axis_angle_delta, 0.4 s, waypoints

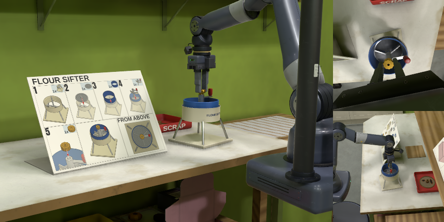R 513 98 196, -1 0 -100, 36 -93 0, 28. Base. Camera -968 1071 408, 86 -48 -16, -49 -87 1

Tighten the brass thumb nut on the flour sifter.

position: 0.0 0.0 0.0; rotation: -0.01 -0.02 -1.00 39.7; gripper: 0.0
base: 0.0 0.0 0.0
